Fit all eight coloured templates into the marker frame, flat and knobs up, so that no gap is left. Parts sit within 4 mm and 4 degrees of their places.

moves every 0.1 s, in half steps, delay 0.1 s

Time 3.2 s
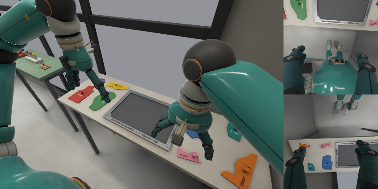C541 R525585296500600499413500549126t500425646i512574647m488574647e558551233 L456568332500600500587500451126t500575645i512426647m488426647e389538347

hold
B504501500
B515505500
B530510499
B543513498
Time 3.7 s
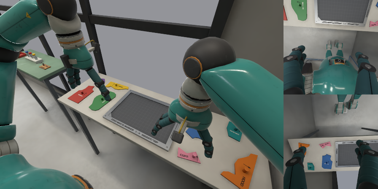C541 R526584299500600500413500549126t500425646i512574647m488574647e558551236 L456567335500600501587500450126t500575645i512426647m488426647e390538350

B551516498
B554517499
B552516499
B546514498
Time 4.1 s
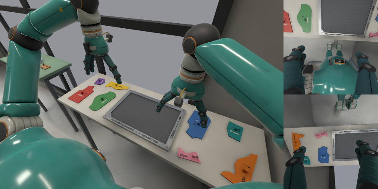C541 R531585323500600499413500549126t500425646i512574647m488574647e563551257 L462568360500600500587500450126t500575645i512426647m488426647e395538372

B535511498
B522507499
hold
hold
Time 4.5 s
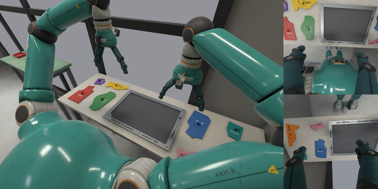C541 R535585338499600499413500550126t500425646i512574647m488574647e566551273 L466568375500600500586500450126t500575645i512426647m488426647e399538389

hold
hold
hold
hold
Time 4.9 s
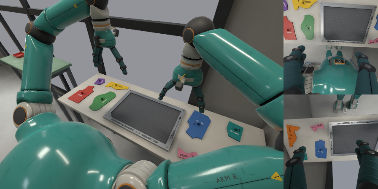C541 R534585336500600500413500550126t500425646i512574647m488574647e566551273 L465568373500600500586500450126t500575645i512426647m488426647e399538388

hold
hold
hold
R502502501t500501500i500499500m500499500 L499502502t500499500i500501500m500501500
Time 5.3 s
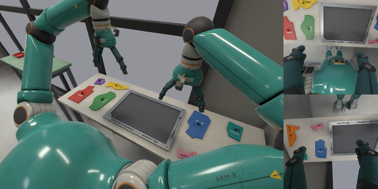C541 R534585336500600500413500550126t500425646i512574647m488574647e566551273 L465568373500600500586500450126t500575645i512426647m488426647e399538388

R508506496500502500500t500509500i500491500m500491500 L499506508500496500500t500491500i500509500m500509500
R516510491500504500500t500512500i500488500m500488500 L497514516500490500500t500488500i500512500m500512500
R530520485500506500500t500511500i500489500m500489500e517530480 L494528532500480500500t500489500i500511500m500511500
R546532477500508500500t500508499i500490499m500490499 L490542549500470500500t500492500i500511500m500511500
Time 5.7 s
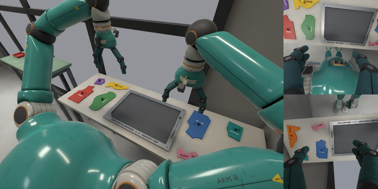C541 R537586335500600500414500551111t500435646i512563647m488563647e567552272 L465570376500600501589500455112t500565646i512436647m488436647e398539389

R559542469500512500500t500506500i500489500m500489500 L487554565497460501500t500493500i500511500m500511500
R567546464502514501500t500506500i500489500m500489500 L484562573497454501500t500494500i500511500m500511500
R573550459502516501500t500506500i500488500m500488500 L482568578500450500500t500494500i500511500m500511500
R575552460500516500500t500507500i500489500m500489500 L483568581500450500500t500494500i500511500m500511500e471526518
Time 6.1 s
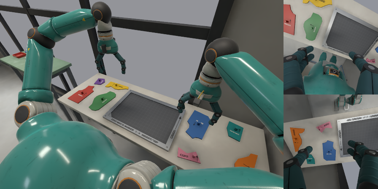C541 R550596328499600501419499559090t500443646i512551647m488551647e571562262 L462582390500600499599500485090t500556646i512449647m488449647e392545394

R574552462500516500500t500508500i500489500m500489500 L483568581499450502500t500493500i500511500m500511500
R574550462500514500500t500509500i500488500m500488500 L484568579499450502500t500492500i500511500m500511500
R573550459500514500500t500509500i500488500m500488500 L484570579499450502500t500491500i500512500m500512500
R573550459501516498500t500509500i500495500m500495500 L482568578502450501500t500491500i500505500m500505500
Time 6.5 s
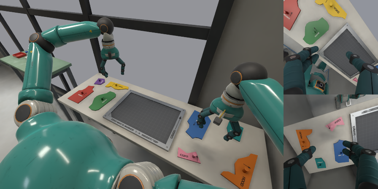C541 R567607319498600501427498568067t500453646i512537647m488537647e572571249 L458598408499600498597501523069t500548646i512462647m488462647e387552398

R572552461501516498500t500508500i500495500m500495500 L482566578502452501500t500491500i500505500m500505500
R572552461500516500500t500511500 L484566579501452503500t500490500i500504500m500504500
R574552462500516500500t500501499e490524467 L484568579499450502500t500500499i500502499m500502499e504522512
R574550462500514500500t500504499i500494499m500494499e492522474 L484568579499450502500t500496499i500505499m500505499
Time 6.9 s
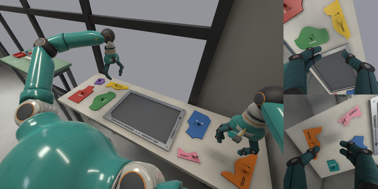C541 R583619310498600502436498577050t500464646i512531647m488531647e570577239 L454613425499600497582503558051t500537646i512469647m488469647e385559402

R572550461502514501500t500501500i500499500m500499500 L485568577502452501500t500496500i500501500m500501500
R567550464500514500500t500505499i500498499m500498499 L484568573502454501500t500495500
R557548469501512498500t500503500i500502500m500502500 L485564563501462503500t500499500
R544544477501508498500i500500499m500500499 L490560547501470503500t500497499i500502499m500502499
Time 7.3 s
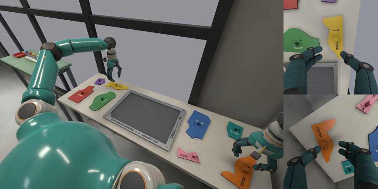C541 R599630303498600502444497583045t500467645i512528646m488528646e568580234 L451628442499600497556504583046t500534646i512470647m488470647e387565405

R527536484500506500500t500502500i500502500m500502500 L495546528502482501500t500498500i500499500m500499500
R513524492t500501500 L497532516502490501500t500498500i500499500m500499500
R505514497 L498518506
L500510500
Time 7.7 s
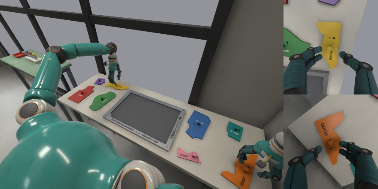C541 R604637300497600503447496585044t500468645i512529646m488529646e568581233 L449637448498600497545504589045t500532645i512470646m488470646e390570407

hold
L500500500
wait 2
R498506499t500507500i500492500m500492500 L501506498t500492500i500508500m500508500
R497514497t500511500i500489500m500489500 L499514497499500497500t500488500i500512500m500512500
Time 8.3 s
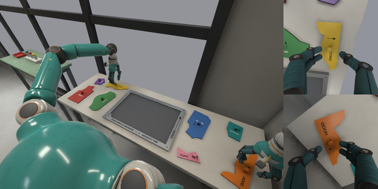C541 R604637300498600503447496585045t500468645i512530646m488530646e568581233 L449637448498600497545503589045t500531645i512470646m488470646e390570407

R497524495t500511500i500489500m500489500 L497524497t500488500i500512500m500512500
R497530497t500511500i500489500m500489500 L497530497t500488500i500512500m500512500
R499528497t500511500i500490500m500490500 L498528499t500499500i500501500m500501500
R500518500t500502500i500498500m500498500 L500518500t500495499i500504499m500504499
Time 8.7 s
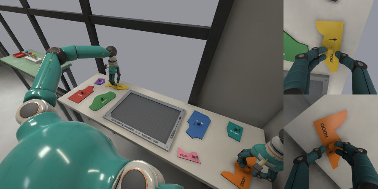C541 R603642299498600503447496585021t500481645i512518646m488518646e567581232 L449642447499600497545503589019t500518645i512483647m488483647e389572408

R500508500t500501500i500498500m500498500 L500508500t500495500i500505500m500505500
Rt500501500 Lt500496499i500503499m500503499
Rt500505499i500496499m500496499 Lt500499500i500502500m500502500
Rt500499500i500499500m500499500 Lt500499500
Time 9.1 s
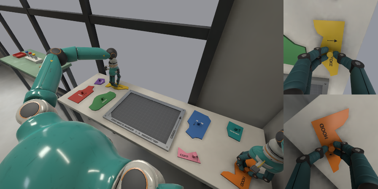C541 R603644299498600503447496585012t500485645i512514646m488514646e567581232 L449645447499600497545503589009t500513645i512487646m488487646e389573408

Rt500502499i500497499m500497499 Lt500496499i500503499m500503499
Rt500505498i500495499m500496499 Lt500497499m500502499
Ri500496499
Rt500502500i500499500m500499500 Lm500501500
R500492500t500502500i500498500 L500492500t500498499
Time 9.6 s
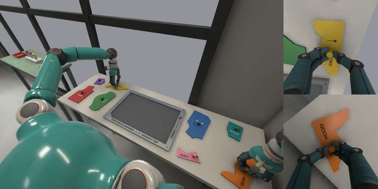C541 R603644299498600503447496585005t500488644i512511646m488510646e567581232 L449645447499600497545503589007t500512645i512487646m488489645e389573408

R500480500t500503499i500497499m500499499 L500480500
R500464500t500504498i500496498m500498499 L500464500i500503499
R498454499m500497499e501506498 L500454500
R498458499t500504498i500495498m500496499 L500456500t500498499
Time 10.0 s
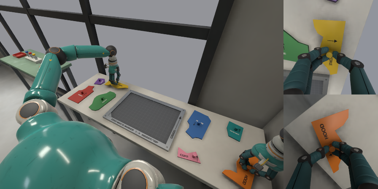C541 R603639299498600503447496585005t500489644i512511646m488510645e567581232 L449639447499600497545503589006t500512645i512487646m488490645e388572408

R500466500t500505498 L500466500t500497499i500504499m500501500
R500482500t500506498i500494498m500496499 L500482500t500496499i500505499m500502500
Lt500495498i500505498m500502499
Lt500495498i500506498m500503499
